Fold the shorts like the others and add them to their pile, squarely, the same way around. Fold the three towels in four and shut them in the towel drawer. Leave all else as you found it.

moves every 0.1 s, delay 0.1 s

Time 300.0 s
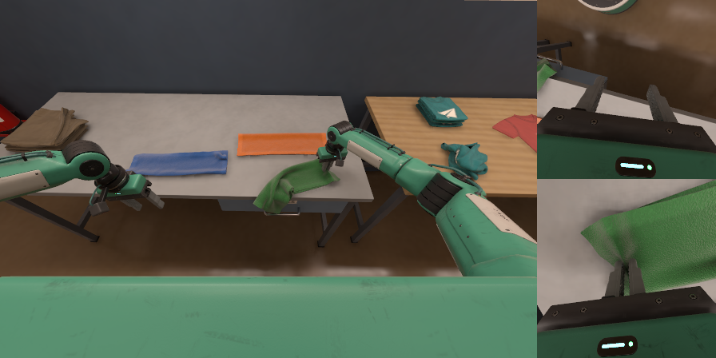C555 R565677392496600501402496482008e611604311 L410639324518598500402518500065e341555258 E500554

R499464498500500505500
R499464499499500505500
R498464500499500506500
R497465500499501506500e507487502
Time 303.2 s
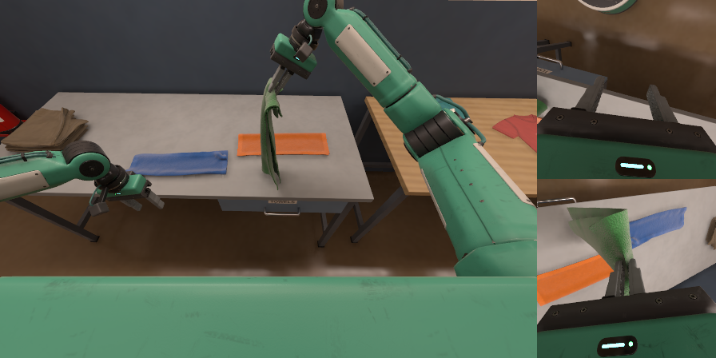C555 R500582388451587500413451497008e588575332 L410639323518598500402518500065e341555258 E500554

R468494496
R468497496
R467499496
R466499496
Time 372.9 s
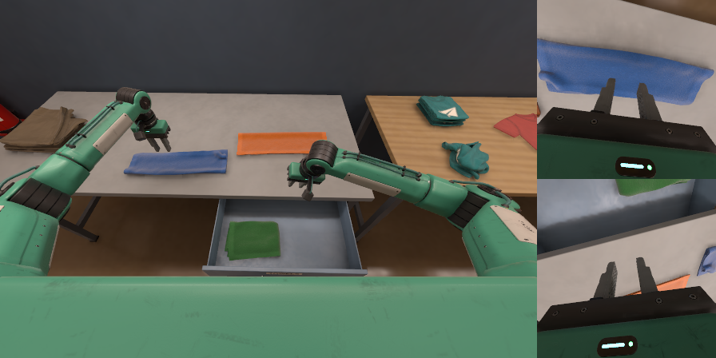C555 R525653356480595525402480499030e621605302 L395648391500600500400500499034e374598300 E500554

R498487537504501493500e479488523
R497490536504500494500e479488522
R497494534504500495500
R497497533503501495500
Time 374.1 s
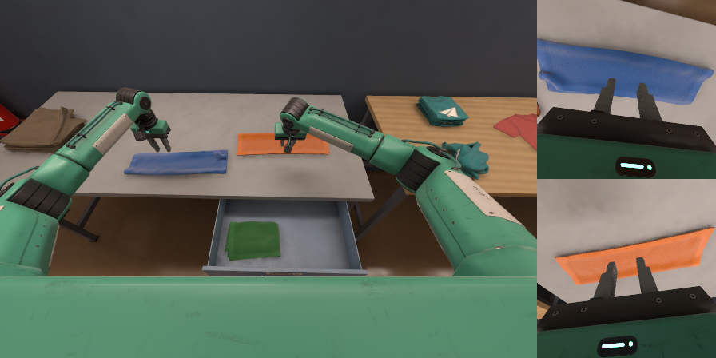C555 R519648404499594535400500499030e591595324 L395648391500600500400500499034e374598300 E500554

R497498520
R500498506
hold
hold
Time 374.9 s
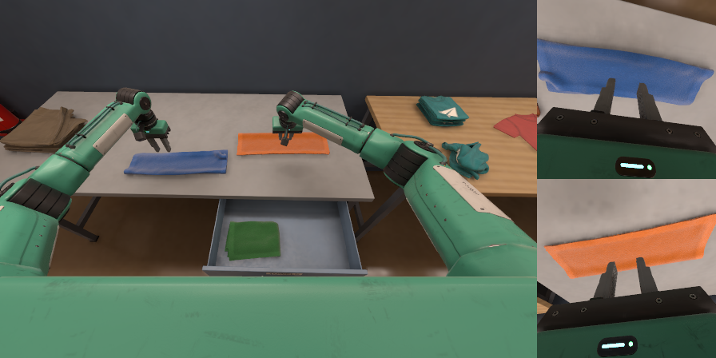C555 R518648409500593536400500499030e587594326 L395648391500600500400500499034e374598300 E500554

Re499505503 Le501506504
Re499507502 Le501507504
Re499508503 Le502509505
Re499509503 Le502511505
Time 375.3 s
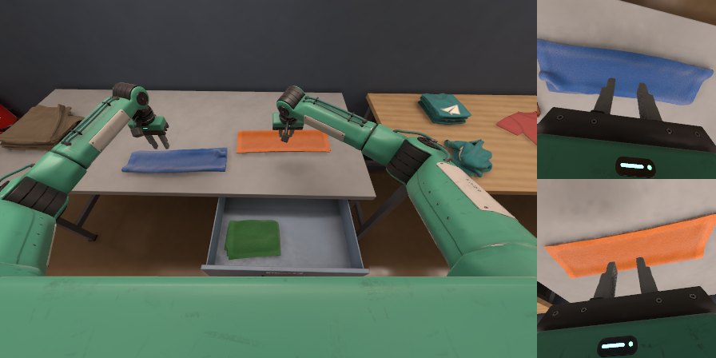C555 R518643409500593536400500499030e588591327 L395643391500600500400500499034e373595300 E500554

Re499510503 L501498499e501512505
Re499511503 Le501512506
Re499512504 Le501512506
Re498512504 Le501513506
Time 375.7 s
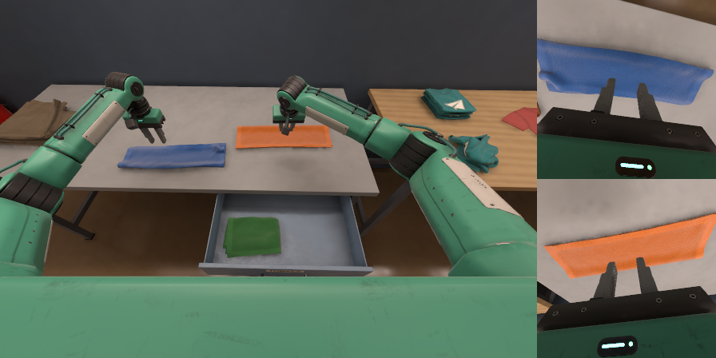C555 R518635409500593536400500499030e589587328 L395635391500600500400500499034e372592301 E500554

Re498512504 Le502514506
R501498499e498511504 Le502513506
Re498511503 Le502513506
Re497512503 Le502512506
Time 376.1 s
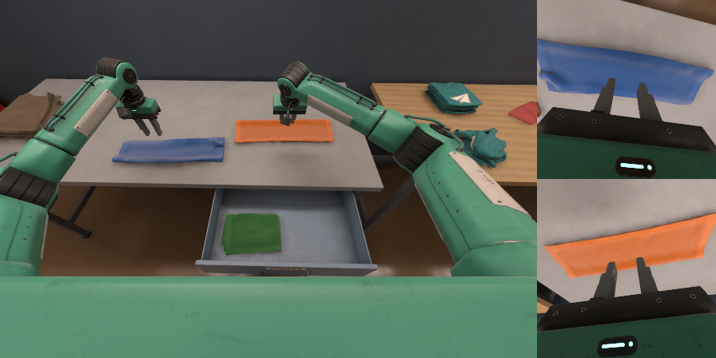C555 R518626409500593536400500499030e589583329 L395626391500600500400500499034e372589302 E500554

Re497511503 Le503512506
Re497510503 Le503511506
R501500499e497509503 L501499499e503510506
Re497509503 Le503510506
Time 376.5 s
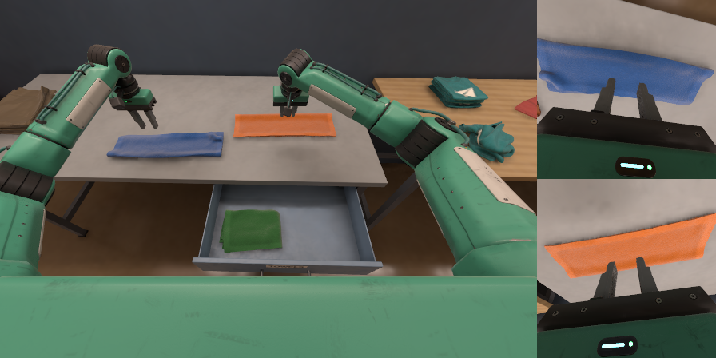C555 R518617409500593536400500499030e589580330 L395617391500600500400500499034e371586304 E500554

Re497509503 Le503510506
Re497508503 L501499499e503508506
Re497505502 Le503506505
R501499499
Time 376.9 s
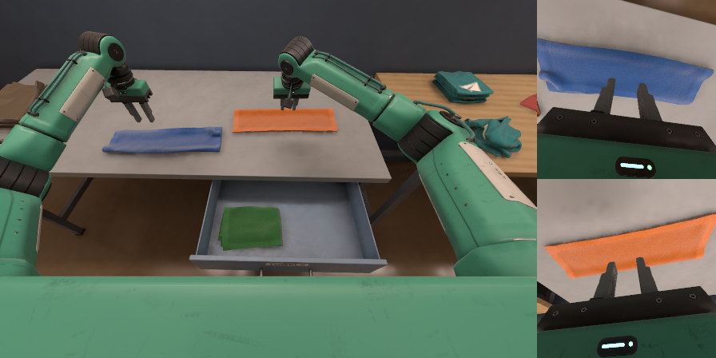C555 R518612409500593536400500499030e589576331 L395612391500600500400500499034e371584305 E500554

hold
hold
hold
hold
R501501501500500500535
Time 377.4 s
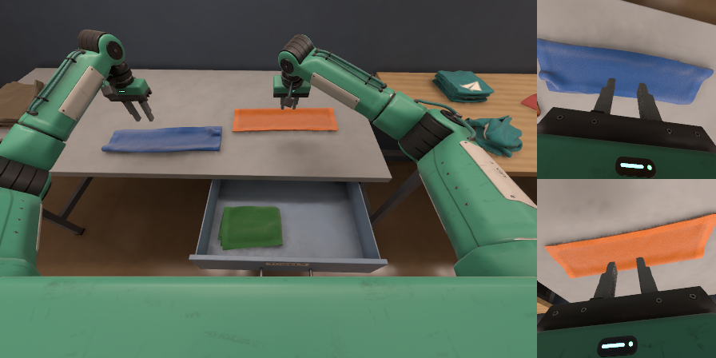C555 R518611409500593536400500499030e589576331 L395611391500600500400500499034e372584305 E500554

R501508511
R501516522
R502521526
R501522525
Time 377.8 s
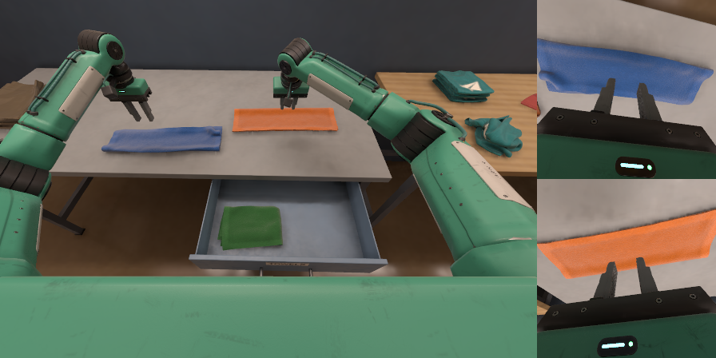C555 R518616416500593536400500499034e586577332 L395611391500600500400500499034e372584305 E500554

R501523523
R501523521
R501524520
R502525519
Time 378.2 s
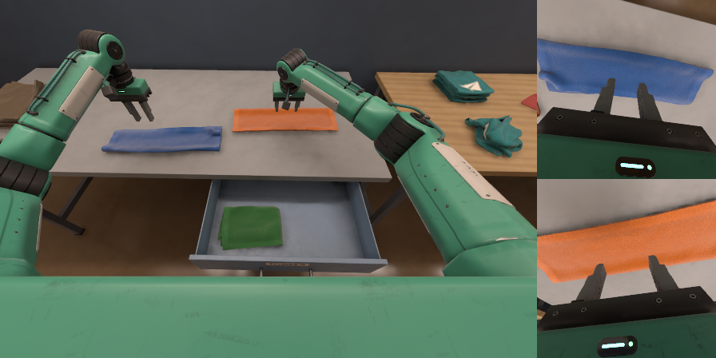C555 R519626426500593536400500499065e577579333 L395611391500600500400500499034e372584305 E500554

R502526517
R501527515
R500529513500500500500
R500528511
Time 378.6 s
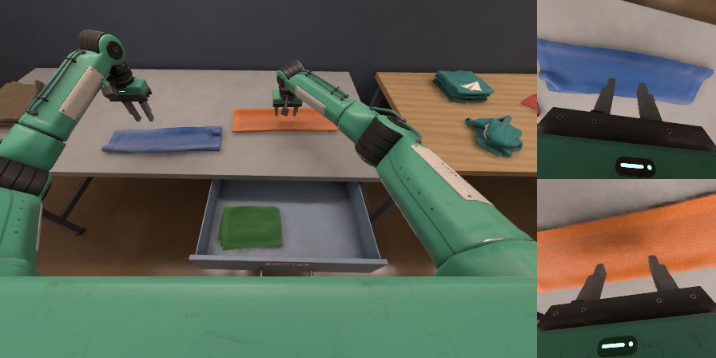C555 R519638434500593536400500499065e567582333 L395611391500600500400500499034e372584305 E500554

R501517506
hold
R502499498
hold
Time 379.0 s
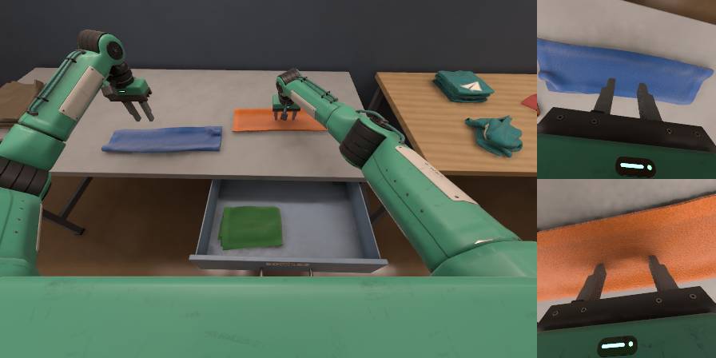C555 R519645437500594535400500499065e558583332 L395611391500600500400500499034e372584305 E500554

L501499499
hold
R500499497
hold
hold
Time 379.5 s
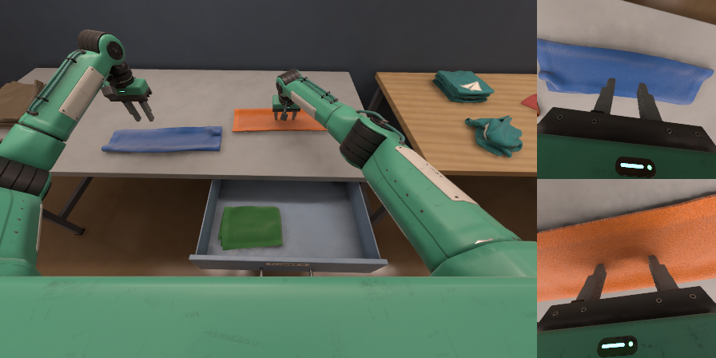C555 R519645437500594535400500499065e558583332 L395611391500600500400500499034e372584305 E500554

R501498497
hold
hold
R501500498
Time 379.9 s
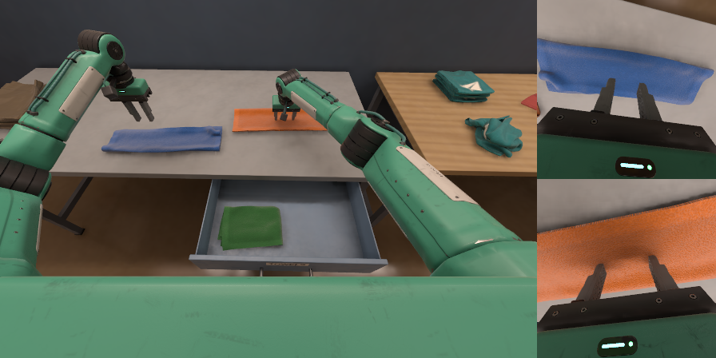C555 R518645436500593535400500499065e558583332 L395611391500600500400500499034e372584305 E500554

R501501499
R501502499
R501502499
hold
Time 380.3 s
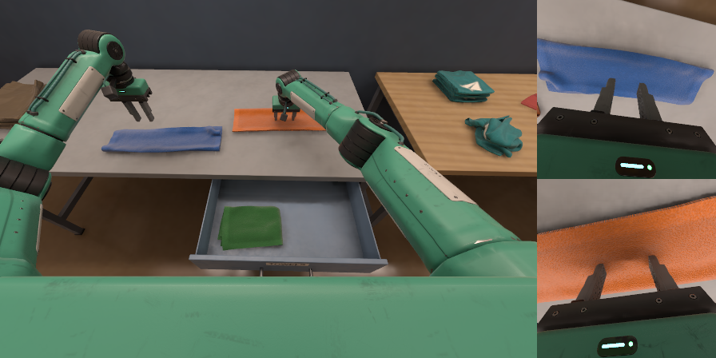C555 R518645437500594535400500499065e557583332 L395611391500600500400500499034e372584305 E500554

hold
R502501498500500500490
R501501498500500500490
R501501498500500500490
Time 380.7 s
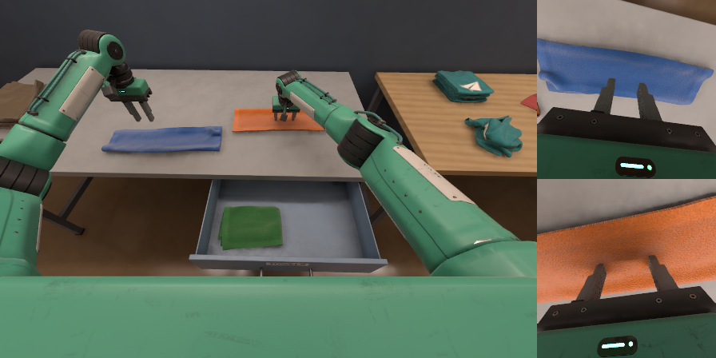C555 R518646437500594535400500499064e556583333 L395611391500600500400500499034e372584305 E500554

R501502498500500500492
hold
R502502498
hold
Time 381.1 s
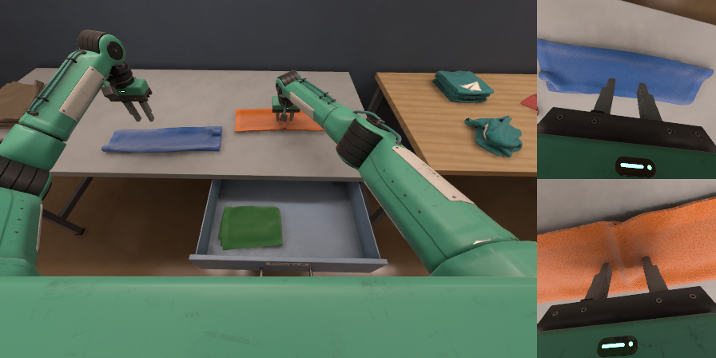C555 R518646437500593536400500499047e556583333 L395611391500600500400500499034e372584305 E500554

hold
R502502498500500500503
R502502498500500500490
hold
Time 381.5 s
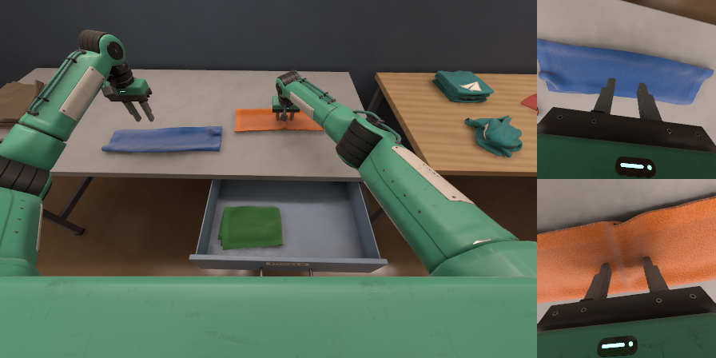C555 R519646438500593536400500499050e555583333 L395611391500600500400500499034e372584305 E500554

hold
R501503497500500500497
hold
hold
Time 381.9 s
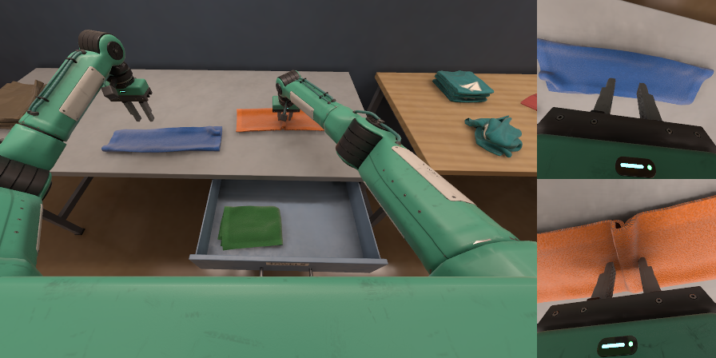C555 R518646438500593536400500499035e555583333 L395611391500600500400500499034e372584305 E500554

hold
hold
R502503497500500500490
R502503497500500500490
R502503498500500500496
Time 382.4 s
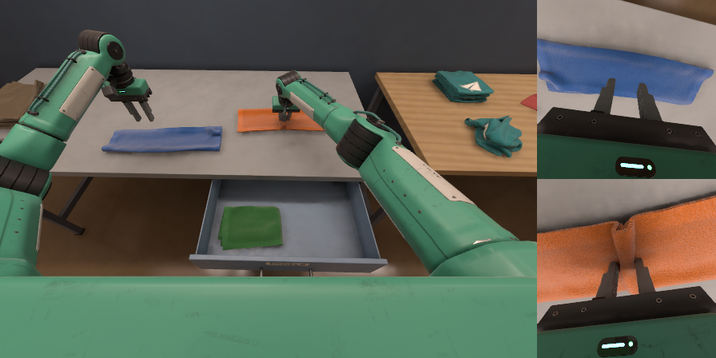C555 R518646438500593536400500499026e556583333 L395611391500600500400500499034e372584305 E500554

hold
hold
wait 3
R502503497500501500490
hold
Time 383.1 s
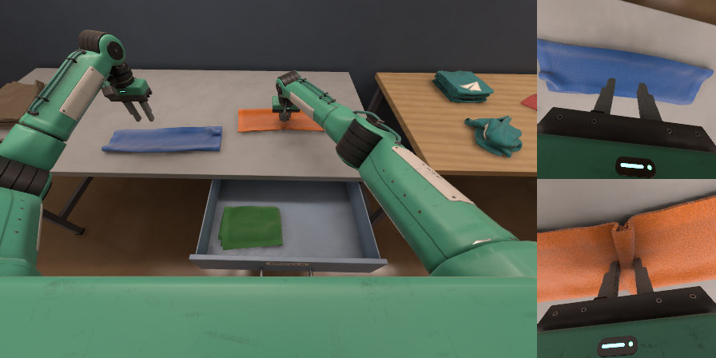C555 R518646438500593536400500499022e556583333 L395611391500600500400500499034e372584305 E500554

hold
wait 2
R501504497499500500496
hold
hold
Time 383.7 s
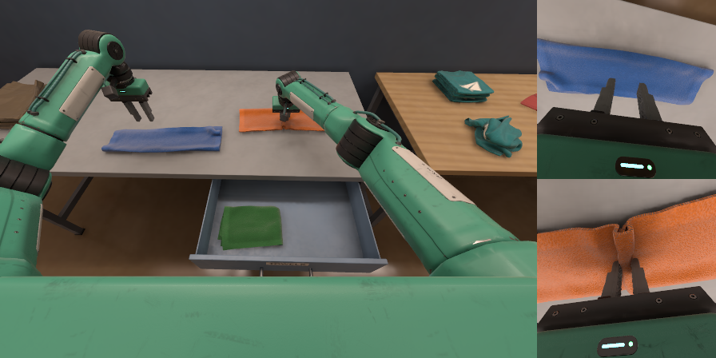C555 R518646438500593536400500500015e555583333 L395611391500600500400500499034e372584305 E500554

R502503497500500500490
hold
R502504497500500500495
R502504497499500500495
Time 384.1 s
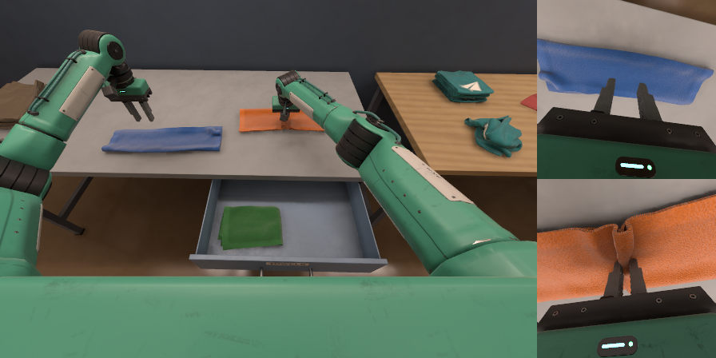C555 R518646438500593536400501500011e555583333 L395611391500600500400500499034e372584305 E500554

R502504498499500500495
hold
R502504497500500501500
hold
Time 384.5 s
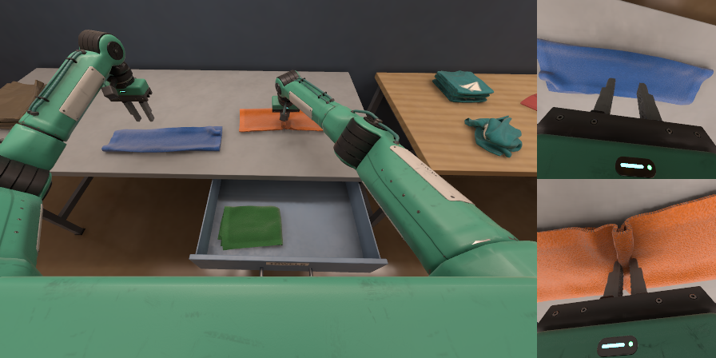C555 R518646438501593536400501500011e554582333 L395611391500600500400500499034e372584305 E500554

hold
hold
R502491496
R502483494
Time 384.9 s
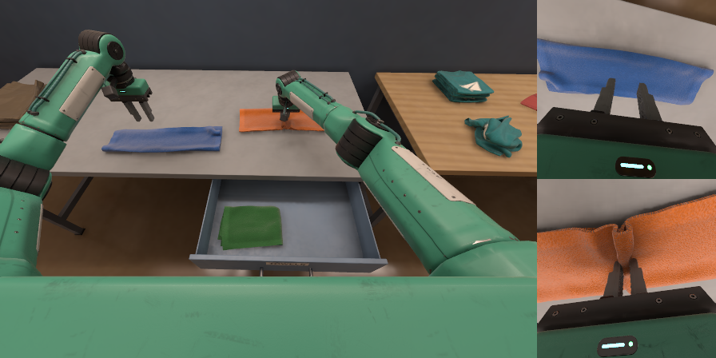C555 R518646438500593536400500500011e555583333 L395611391500600500400500499034e372584305 E500554

R503478494499500500495
R502476494499500500495
R501473494500500500495
R501474494
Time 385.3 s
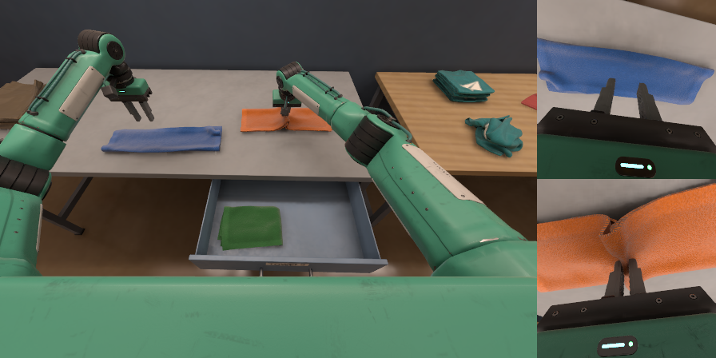C555 R519636436500594535400500500009e563580333 L395611391500600500400500499034e372584305 E500554

R501474495
R502474496
R501474496
R501474496
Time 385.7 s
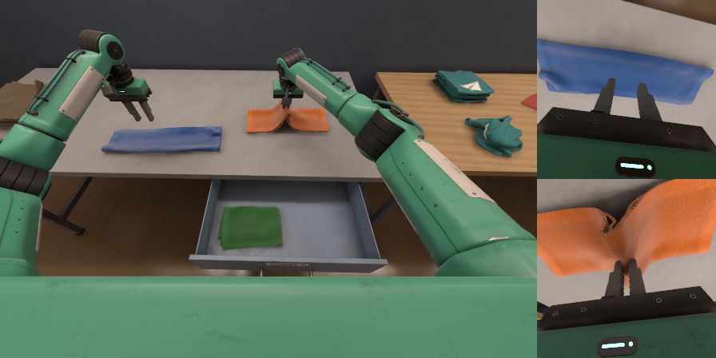C555 R519627434500594535400500500008e566578334 L395611391500600500400500499034e372584305 E500554

R501475496
R501475495e502486502
R501475495
R501474495
